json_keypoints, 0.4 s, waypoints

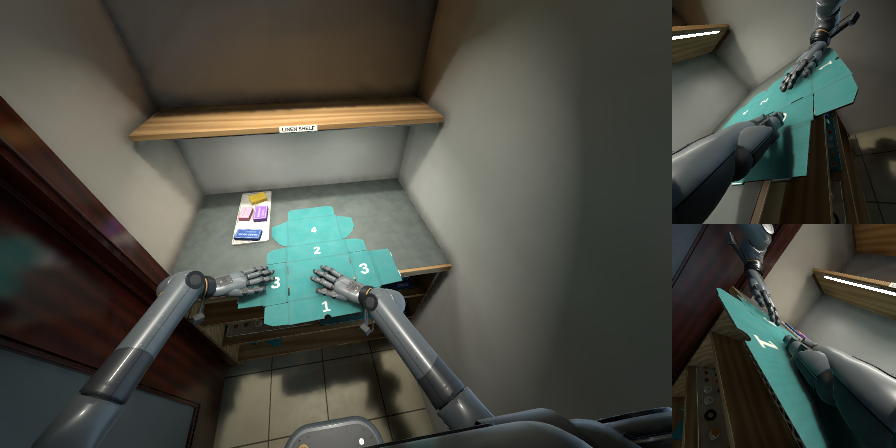R 507 -54 800, 28 33 -90, 62 65 43, 27, tips 58 103 74, 33 142 97, 6 153 102, -22 144 97. L 530 233 825, 7 -14 -99, -52 84 -16, 28, tips 57 -103 74, 33 -142 96, 6 -154 100, -22 -144 97. Base. Camera 129 -11 1524, 71 -9 -70, -13 -99 0
{"right": {"points": [472.9, -93.0, 907.9, 492.1, -69.2, 789.5, 521.7, -38.3, 810.0], "thumb": [58.2, 103.3, 73.9], "index": [33.2, 142.0, 96.5], "middle": [5.6, 152.6, 102.0], "ring": [-21.8, 143.6, 96.7]}, "left": {"points": [521.8, 249.8, 943.7, 517.4, 253.1, 821.4, 542.4, 212.3, 829.0], "thumb": [57.4, -103.0, 73.9], "index": [33.3, -142.3, 96.3], "middle": [5.6, -153.7, 100.3], "ring": [-21.9, -144.2, 97.2]}, "base": [0.0, 0.0, 0.000]}

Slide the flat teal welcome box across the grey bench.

{"right": {"points": [475.6, -93.8, 904.5, 496.5, -71.6, 786.2, 523.8, -40.6, 805.7], "thumb": [57.5, 102.8, 74.4], "index": [33.2, 141.5, 98.5], "middle": [5.6, 149.6, 104.0], "ring": [-21.8, 141.5, 99.0]}, "left": {"points": [526.1, 259.9, 981.3, 519.4, 260.2, 859.5, 543.8, 223.7, 866.1], "thumb": [57.3, -103.2, 73.9], "index": [33.4, -142.7, 95.8], "middle": [5.6, -147.1, 107.3], "ring": [-21.9, -143.3, 97.2]}}
